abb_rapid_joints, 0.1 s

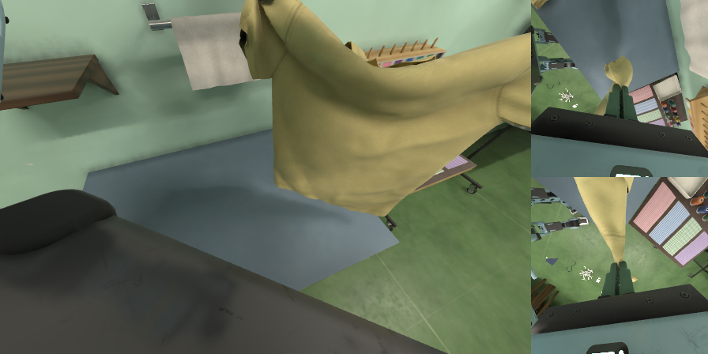R joints 158 29 -99 67 -59 115 -50, 508 -229 491, 0 0 -100, 100 2 0, 4. L joints 155 19 -94 62 121 -115 140, 509 144 490, -1 -1 -100, 100 1 -1, 3. Torso joints 418. Base. Head 20 52. Camera 179 26 518, 58 21 -78, 35 -94 0
T_ROB_R: MoveAbsJ [158.3,29.2,-99.3,66.6,-59.5,115.3,-49.8], vmax, fine, tool0;
T_ROB_R: g_MoveTo 3.6;
T_ROB_L: MoveAbsJ [155.2,19.2,-94.0,62.5,121.2,-114.7,139.8], vmax, fine, tool0;
T_ROB_L: g_MoveTo 2.7;
Set_torso [417.8];
Set_base [0.0,0.0,0.0];
Set_head [20.2,51.6];

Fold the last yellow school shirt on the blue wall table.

T_ROB_R: MoveAbsJ [158.3,29.1,-99.4,66.4,-59.5,115.4,-49.9], vmax, fine, tool0;
T_ROB_R: g_MoveTo 6.5;
T_ROB_L: MoveAbsJ [155.2,19.1,-94.0,62.4,121.1,-114.6,139.7], vmax, fine, tool0;
T_ROB_L: g_MoveTo 0.0;
Set_base [-3.7,23.5,-5.1];
Set_head [20.1,51.5];
